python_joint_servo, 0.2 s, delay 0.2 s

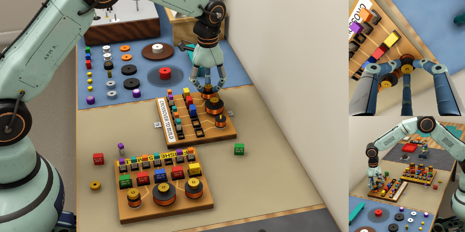R joints -20 31 82 -5 56 6, 516 190 66, 0 0 -100, 96 28 0, 30, tips 0 -23 146, 20 12 146, -20 12 147. Torso joints 162. Base. Camera 224 -832 809, 14 77 -63, 98 -21 -5
arm.servo_j([-0.347, 0.546, 1.437, -0.079, 0.977, 0.103])
arm.gripper.move(0.030)
arm.move_thumb(0.000, -0.023, 0.146)
arm.move_index(0.020, 0.012, 0.146)
arm.move_middle(-0.020, 0.012, 0.147)
torso.move(0.162)
base.move(0.000, 0.000, 0.000)

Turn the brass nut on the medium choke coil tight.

arm.servo_j([-0.348, 0.548, 1.432, -0.080, 0.984, -0.779])
arm.gripper.move(0.031)
arm.move_thumb(0.000, -0.024, 0.147)
